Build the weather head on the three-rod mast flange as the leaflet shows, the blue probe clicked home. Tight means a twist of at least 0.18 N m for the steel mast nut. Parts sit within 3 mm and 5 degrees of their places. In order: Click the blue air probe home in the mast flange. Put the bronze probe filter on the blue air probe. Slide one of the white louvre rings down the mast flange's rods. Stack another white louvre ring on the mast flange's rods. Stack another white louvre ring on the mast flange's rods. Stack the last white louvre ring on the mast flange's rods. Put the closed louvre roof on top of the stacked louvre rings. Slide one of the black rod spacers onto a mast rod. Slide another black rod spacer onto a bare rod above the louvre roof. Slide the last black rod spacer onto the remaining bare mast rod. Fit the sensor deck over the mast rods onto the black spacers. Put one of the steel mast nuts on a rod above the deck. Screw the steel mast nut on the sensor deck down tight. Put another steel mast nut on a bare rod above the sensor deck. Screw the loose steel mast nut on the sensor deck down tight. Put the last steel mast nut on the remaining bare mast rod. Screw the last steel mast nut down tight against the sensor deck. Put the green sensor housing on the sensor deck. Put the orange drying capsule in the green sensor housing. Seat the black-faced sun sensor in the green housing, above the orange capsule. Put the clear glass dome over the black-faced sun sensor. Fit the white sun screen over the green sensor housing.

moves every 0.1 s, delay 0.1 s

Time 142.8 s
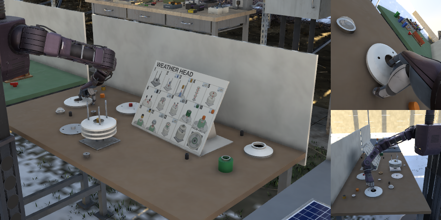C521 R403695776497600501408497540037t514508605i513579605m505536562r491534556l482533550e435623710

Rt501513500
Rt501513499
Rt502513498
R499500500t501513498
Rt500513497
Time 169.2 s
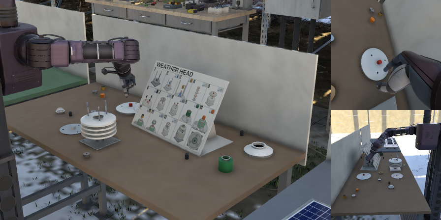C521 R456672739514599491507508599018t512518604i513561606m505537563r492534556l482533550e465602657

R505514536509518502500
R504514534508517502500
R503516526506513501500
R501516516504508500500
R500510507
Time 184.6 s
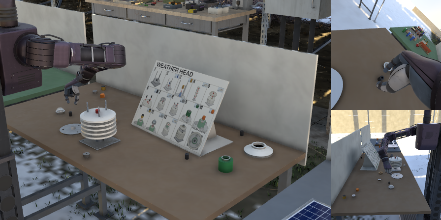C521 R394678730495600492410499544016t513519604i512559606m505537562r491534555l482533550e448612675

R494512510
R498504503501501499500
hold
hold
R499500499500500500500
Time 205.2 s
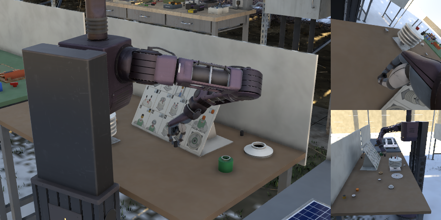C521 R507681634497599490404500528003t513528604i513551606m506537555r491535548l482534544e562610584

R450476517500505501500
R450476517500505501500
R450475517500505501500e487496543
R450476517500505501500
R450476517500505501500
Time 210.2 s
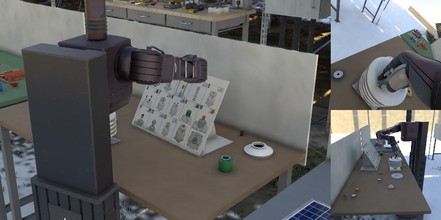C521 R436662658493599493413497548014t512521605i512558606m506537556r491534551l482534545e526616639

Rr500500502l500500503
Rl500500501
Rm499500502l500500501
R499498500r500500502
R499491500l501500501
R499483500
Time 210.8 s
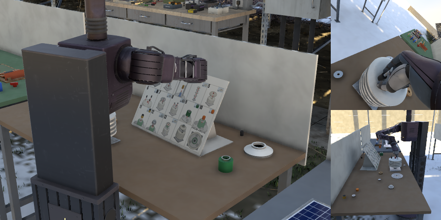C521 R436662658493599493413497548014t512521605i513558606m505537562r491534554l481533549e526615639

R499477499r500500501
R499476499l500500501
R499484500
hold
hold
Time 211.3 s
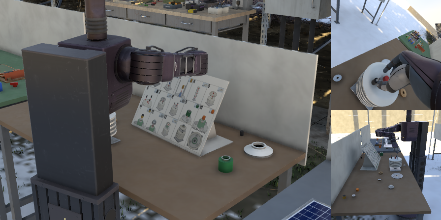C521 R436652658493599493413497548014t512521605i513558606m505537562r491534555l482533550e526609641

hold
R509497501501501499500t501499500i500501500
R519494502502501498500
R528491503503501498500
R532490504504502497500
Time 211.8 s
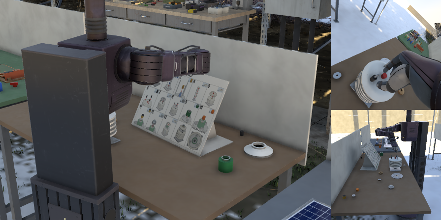C521 R438651658493600494413497549015t512520605i513558606m505537562r491534555l482533550e529607639

R541487505505502496500e529481478
R547485506505502495500e534476472
R552483507506503495500
R552484507506503495500
R551484507506503494500
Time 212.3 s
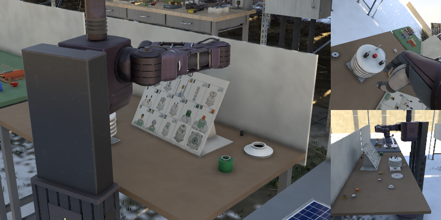C521 R463643662500600504415498552015t513520605i513559606m505537562r491534555l482533550e546598626

R550484507505503494500
R551483507505503495500
R551483508506503495500
R551484507506503494500
R552484507506503494500
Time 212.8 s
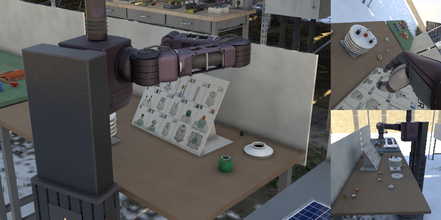C521 R491635666510599514418500557016t513520605i513559606m505537562r491534555l482533550e558591606

R551484507506503494500e509494469
R551484508506503494500e507494472
R551484508506503495500e505496475
R552484508506503495500e504498477
R551484507506503494500
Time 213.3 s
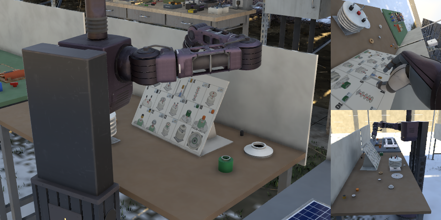C521 R520626671520595525421501561016t513520605i513559606m505537562r491534555l482533550e563588590

R551483507506503494500
R551483507506503494500
R551484508506503494500
R551484508506503495500
R552485508506503495500
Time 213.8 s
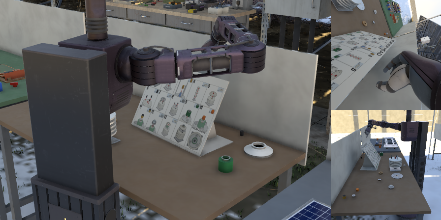C521 R546618675529590533424501565016t513520605i513559606m505537562r491534555l482533550e564588583

R551489507507503494500
R548496507507504493500e500502500
R537515505505503495500e500505498
R522534503
R510546502
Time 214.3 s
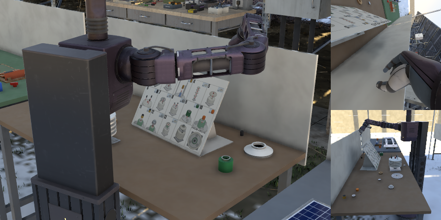C521 R574615679539582541428500569016t513520605i513559606m505537562r491534555l482533550e564590583

R502550501
R498551500
R497551499
R498549500
R499549500e497519503
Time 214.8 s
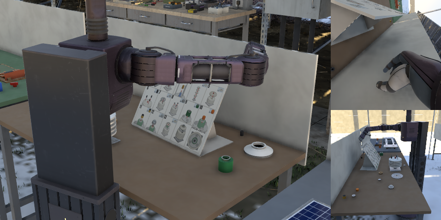C521 R577642680540582541428500570016t513520605i513559606m505537562r491534555l482533550e564600583

R498551500e496520505
R498550500e495522506
R498551500e494524509
R499548500
R499544500
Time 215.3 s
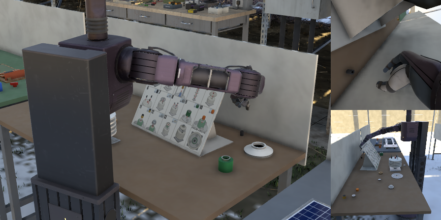C521 R577666680540582541428500570016t513520605i513559606m505537562r491534555l482533550e561612587

R499537499
R498521499
hold
R499499500
hold
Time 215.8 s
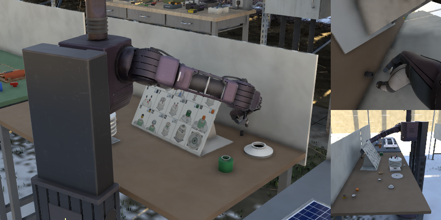C521 R577684680540582541428500570016t513520605i513559606m505537562r491534555l482533550e558621590

hold
hold
hold
R498498500
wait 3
R499509500
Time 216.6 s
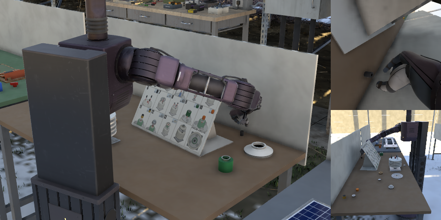C521 R577684680540582541428500570016t513520605i513559606m505537562r491534555l482533550e558621590

R498519500
R498523500
R499519500
R499511499
hold
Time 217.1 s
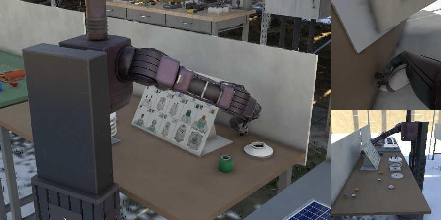C521 R577693680540582541428500570016t513520605i513559606m505537562r491534555l482533550e555627592

hold
hold
Rt500506500i500494500
hold
R498499500i500494500
Rt499505500i500493500
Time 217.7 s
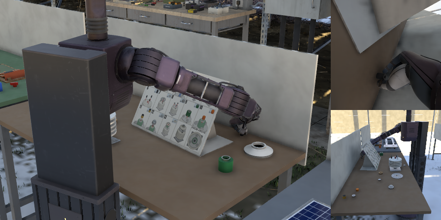C521 R577693680540582541428500570009t513524605i513554606m505537562r491534555l482533550e554628593

Rt499505500i500494500
Rt500505500i501493500
Rt501503499i501495498
Rt501507497i501491496m500500498r500500498l501500498
R499491500t501508497i501491496m501500497
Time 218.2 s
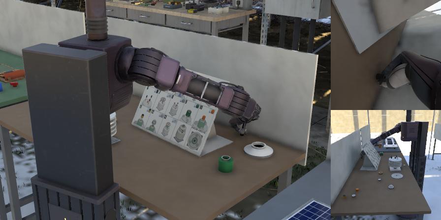C521 R577693680540582541428500570004t513526605i513549606m505537562r491534555l482533550e554628593

R499475500t501511497i501491497r500500497
R499459500t501510498m500500497l500500498e514471489
R498450499m500500497r500500498l500500498e515465487
R498445500e513465488
R496444500m500500497r500500498l500500498
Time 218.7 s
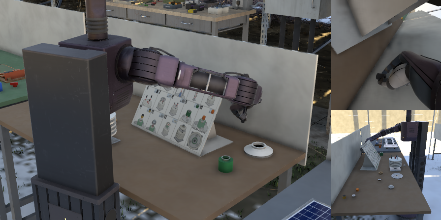C521 R577676680540582541428500570003t513527605i513549606m505537558r491534552l482533547e559617589

R493444501500501500500
R489445502500502500500
R485446503500503500500m500500498r500501498l500501498
R482447504500504500500
R480447505500504500500e502475499
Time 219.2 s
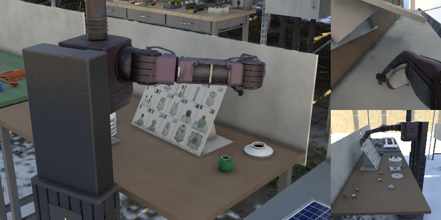C521 R573647681542581540431500572003t513527605i513549606m505537555r492534549l482534544e563602584

R479448505500504500500e501476501
R479448505500504500500e500479503
R479450505500504501500e499480505
R482458504500504501500e498481506
R487469503
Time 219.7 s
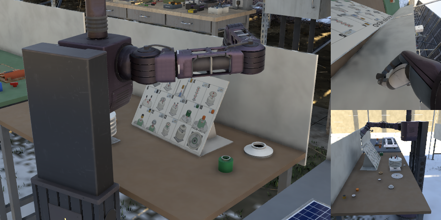C521 R563622683544582537436500577003t513527605i513549606m505537554r492535549l482534544e564590585

R492481501500501500500
hold
R498498500
hold
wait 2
R498500500
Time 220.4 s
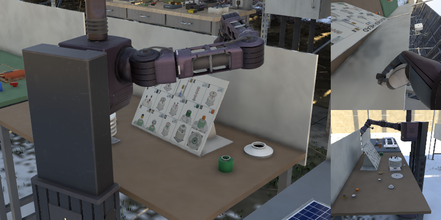C521 R560613684545582536438500578003t513527605i513549606m505537554r492535549l482534544e563586586

hold
R498500500
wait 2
B499502500
B495506500
B490513500
B485520500
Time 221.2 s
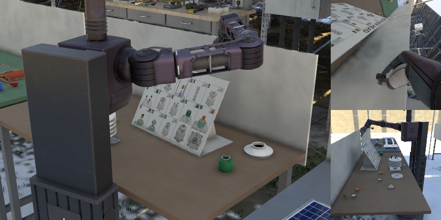C521 R559614684545582536438500578003t513527605i513549606m505537554r492535549l482534544e562586586

B480526500
B475532500
B471538500
B468542500
B465546500
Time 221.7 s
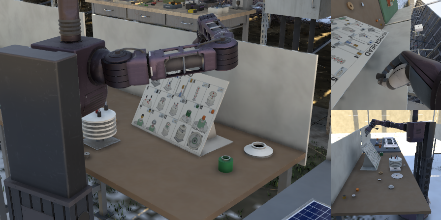C521 R537614681545582536438500578003t513527605i513549606m505537554r492535549l482534544e543586583

B462550499
B460553499
B458555500
B458556500
B458555500
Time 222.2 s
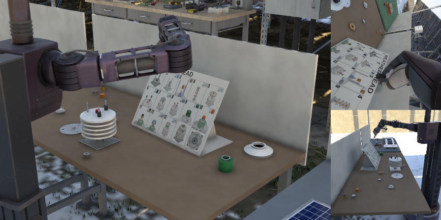C521 R501614675545582536438500578003t513527605i513549606m505537554r492535549l482534544e508586578

B459554500
B460552500
B461550499
B464547499
B467544500
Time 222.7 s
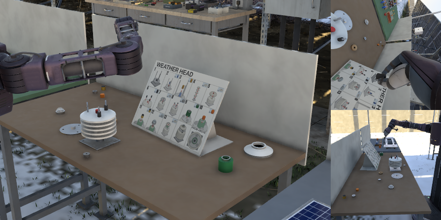C521 R466613670545582536438500578003t513527605i513549606m505537554r492535549l482534544e472586573

B470539500
B474534500
B479528500
B484521500
B489514500
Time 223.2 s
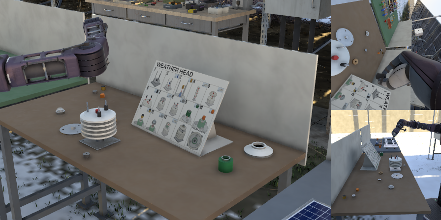C521 R442613666545582536438500578003t513527605i513549606m505537554r492535549l482534544e446586569

B494508500
hold
hold
hold
Rt500510497r500501499
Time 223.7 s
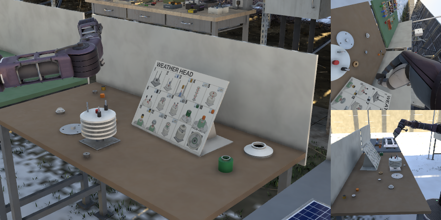C521 R439614666545582536438500578003t513527605i513549606m505537554r492535549l482534544e441586568

hold
hold
hold
hold
R492513501500502500500
R484528503500503500500
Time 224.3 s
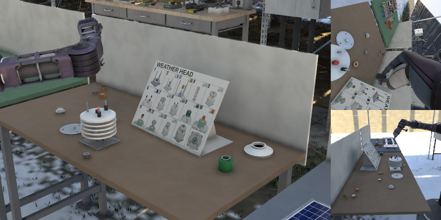C521 R439614666545582536438500578003t512528605i513549606m505537554r492536548l482534544e441586569

R477540506500504500500
R474547507500505500500
R472550506500506500500
R473549505500506500500
R479544504501504500500
